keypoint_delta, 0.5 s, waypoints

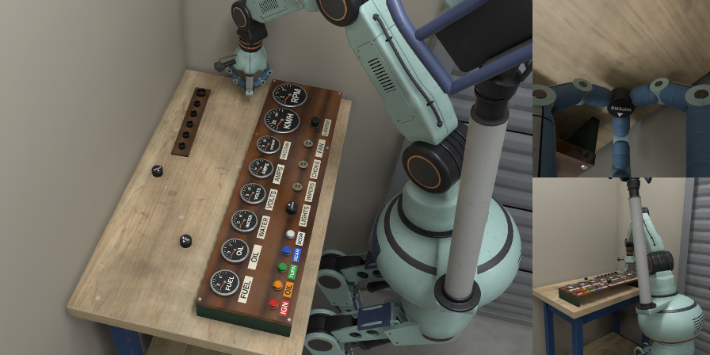R 10 1062 1238, 1 100 4, 0 -4 100, 20, tips 0 -19 131, 16 9 132, -15 8 131. Camera 1084, 4 75 66, 100 -5 0

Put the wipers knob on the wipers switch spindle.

R524445426511498516484500478t500518488i475485477m525485478
